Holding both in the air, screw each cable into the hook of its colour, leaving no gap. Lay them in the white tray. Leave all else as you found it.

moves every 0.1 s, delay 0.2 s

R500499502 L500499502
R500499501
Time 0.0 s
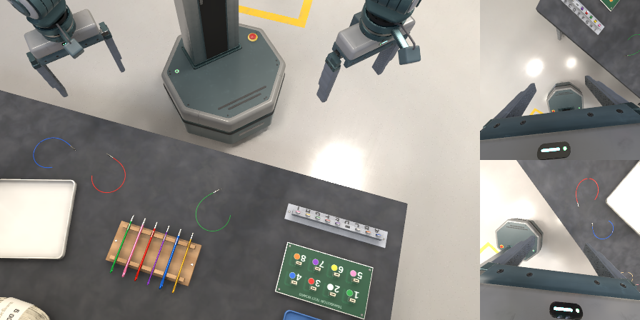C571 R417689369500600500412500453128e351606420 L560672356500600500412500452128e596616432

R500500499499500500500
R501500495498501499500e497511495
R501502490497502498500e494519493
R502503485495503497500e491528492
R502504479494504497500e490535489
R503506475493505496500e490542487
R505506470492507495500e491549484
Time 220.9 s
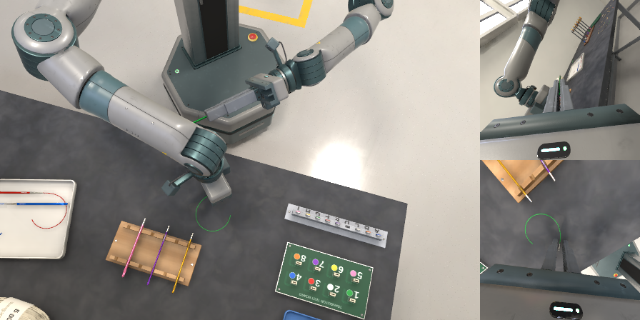C571 R486728313500600500454500589014e416641358 L483691346412500453468574559004e593709444

R500501501500500500486
hold
hold
hold
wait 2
R500497501
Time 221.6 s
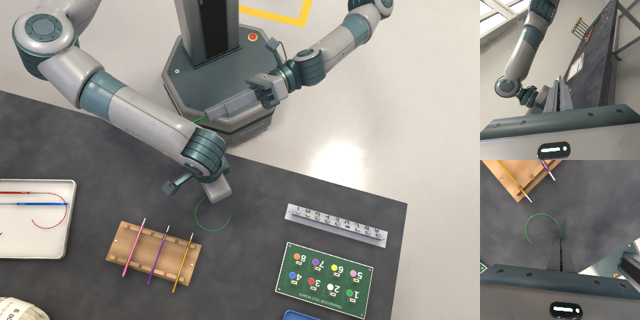C571 R486728313500600500454500589002e416641358 L483691347412500453468574559004e593710444

R499492501
R496482501 L500499498
R491471501 L501498495
R481460501e485481506 L501498489
R471452500 L501499482
R460447500 L501499474
R453445500 L501499468
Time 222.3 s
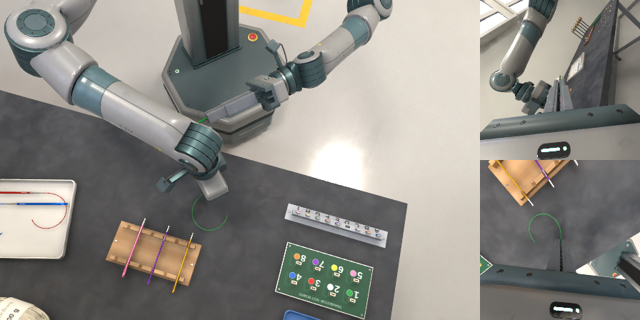C571 R483721312500600500454500589002e413638359 L484691345412500453468574559004e592710444

R450446499500499501500 L501499466
R451448500 L500498466
R459456500 L498499470
R468466501 L496498475
R479478501 L494499483
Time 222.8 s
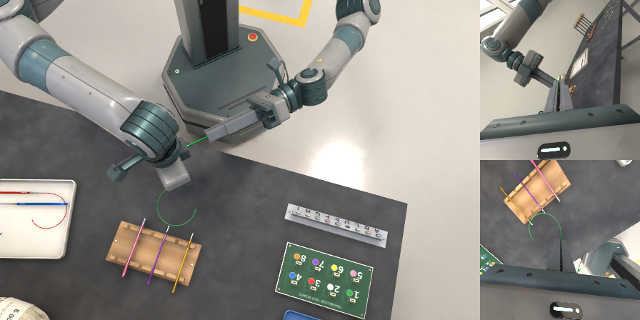C571 R466700312501600499453501588002e398631365 L484691332412500453469574559004e583708438

R489487501 L494499489
R495493501 L495499495
L497499498
R500498501500500500500
Re503498499
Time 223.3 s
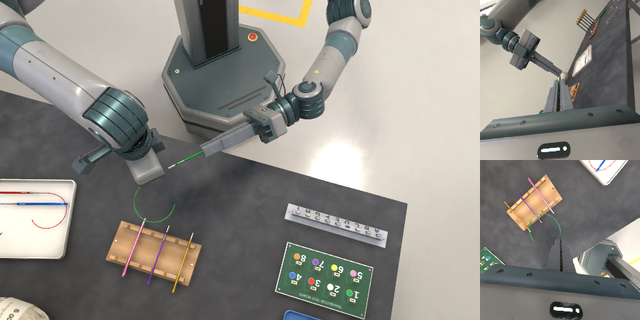C571 R457692311500600500453500588002e393628368 L482691325412500453468574559004e576706433

hold
R500498502
hold
hold
hold
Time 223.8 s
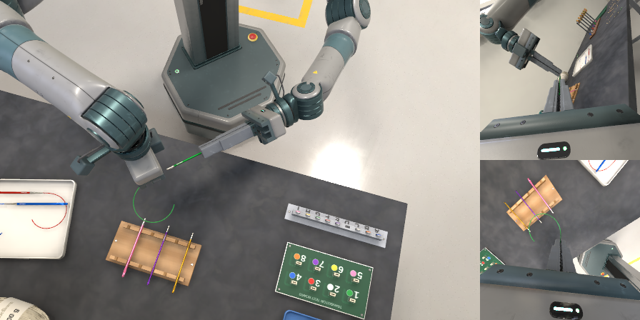C571 R457691311500600500453500588002e393628368 L481691324412500453468574559004e575706433

L499498500
L497499499
L495499498
L494499498
L494498498
L496498499
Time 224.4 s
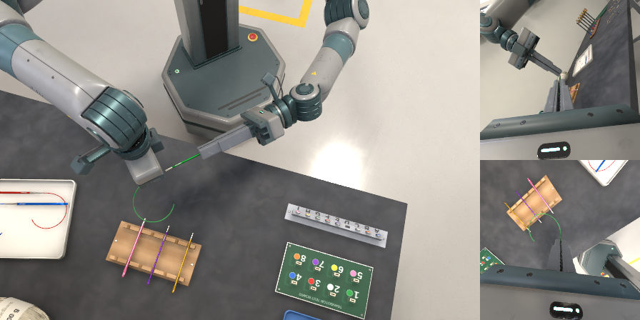C571 R457691311500600500453500588002e393627368 L480691324412500453468574559004e574706433

L497499500
hold
L499499501
hold
L499498501
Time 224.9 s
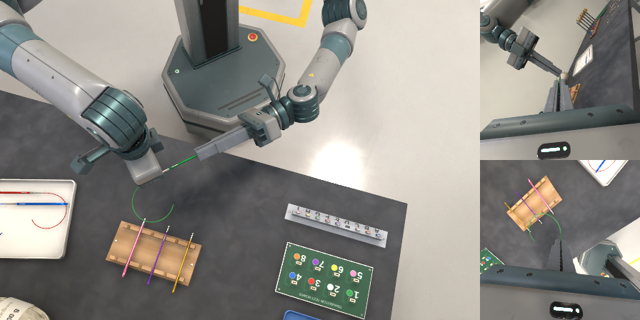C571 R457691311500600500453500588002e393627368 L479691323412500453468574559004e573705432

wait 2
L499498501480500489500
L499498501460500479500
L499498501444499470500
L499499501437499467500
L499499501434499465500
L500499501434500465500
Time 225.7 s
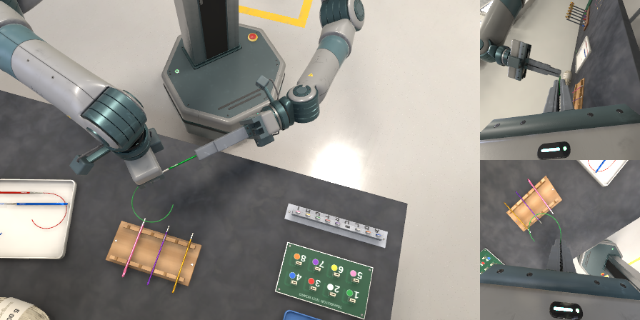C571 R456691311500600500453500588002e393627368 L479691323412500453483593532004e571706432

L500499501434500465500
L500499501434500464500
L499498501433499464500
L499498501433499464500
L499499501433500464500
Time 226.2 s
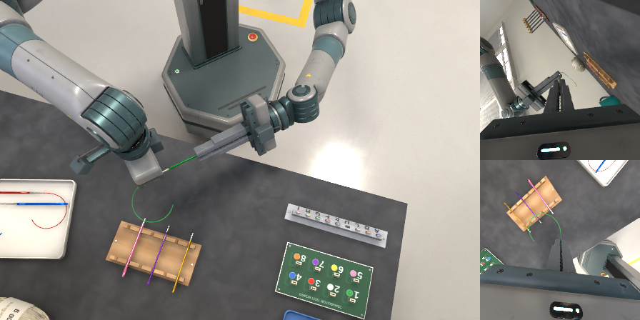C571 R456691311500600500453500588002e393627368 L479691323412500453528581448004e567710433

L500499501433500464500e486505500
L500499501433500464500
L500499501434499465500
L500499501434499465500
L501499501434499464500
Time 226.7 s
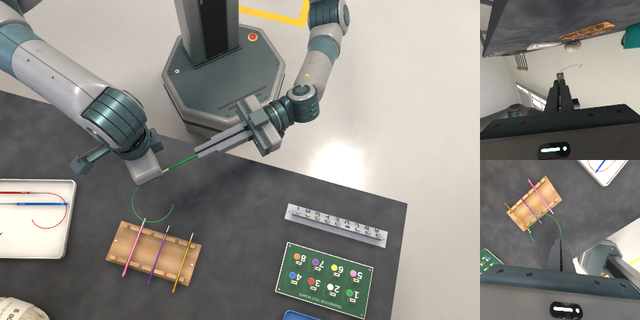C571 R456691311500600500453500588002e393628368 L479691323412500453547492412004e563712434

L501498501433500464500
L502498502433500464500
L502499502434499464500
L502499502437499466500
L502499502454499475500
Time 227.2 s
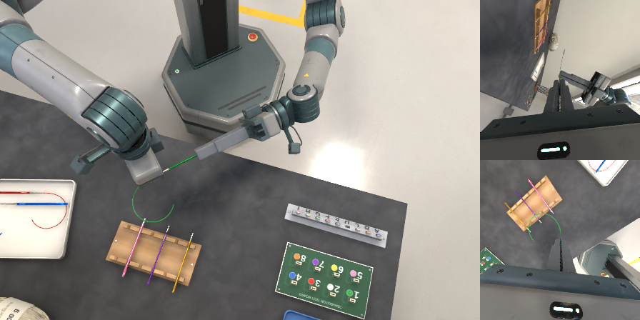C571 R457691311500600500453500588002e393627368 L479691323412500453521411460004e561713434

L502499501473500486500
hold
hold
hold
hold
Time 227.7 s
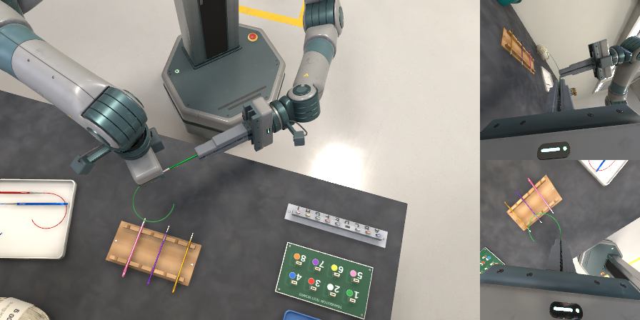C571 R457691311500600500453500588002e393628368 L479691323412500453491402517004e560714434

hold
L502498502520499511510e498501500
L502498502540499521509
L501498502557499530500
L500499502563500534500
